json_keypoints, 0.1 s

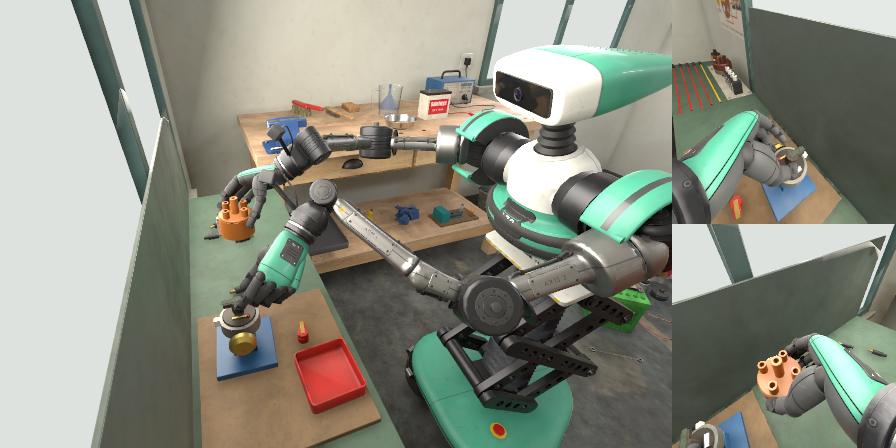R 746 -130 206, 51 47 -73, 68 -74 0, 65, tips 15 6 125, 21 85 125, 4 86 125, -12 81 122, -27 81 110. L 749 61 160, 65 -17 -74, -26 -97 0, 21, tips 15 -22 125, 15 -73 125, 6 -44 74, -10 -40 66, -21 -39 60. Base. Camera 714 531 587, -23 -81 -54, -96 27 0
{"right": {"points": [685.1, -186.3, 293.2, 717.1, -99.0, 206.3, 774.3, -161.5, 205.9], "thumb": [15.1, 5.7, 124.7], "index": [21.4, 85.2, 125.3], "middle": [4.3, 85.7, 125.3], "ring": [-12.3, 80.7, 121.8], "little": [-27.2, 81.0, 109.6]}, "left": {"points": [670.9, 81.8, 248.8, 743.6, 41.2, 159.9, 754.3, 81.0, 160.0], "thumb": [15.0, -22.1, 124.7], "index": [14.9, -73.1, 125.2], "middle": [6.3, -43.5, 73.9], "ring": [-9.9, -40.4, 66.5], "little": [-21.3, -39.4, 59.9]}, "base": [0.0, 0.0, 0.000]}

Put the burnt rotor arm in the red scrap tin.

{"right": {"points": [685.1, -186.3, 293.6, 722.0, -104.3, 206.7, 769.4, -156.2, 206.4], "thumb": [16.8, 53.7, 112.7], "index": [20.7, 57.8, 120.4], "middle": [4.6, 69.3, 122.3], "ring": [-12.4, 75.3, 120.6]}, "left": {"points": [677.4, 81.1, 234.0, 750.8, 43.1, 145.2, 759.9, 77.2, 145.2], "thumb": [15.0, -26.9, 124.7], "index": [14.9, -69.2, 125.2], "middle": [6.3, -44.1, 74.4], "ring": [-9.9, -40.6, 66.6], "little": [-21.0, -39.4, 60.2]}}
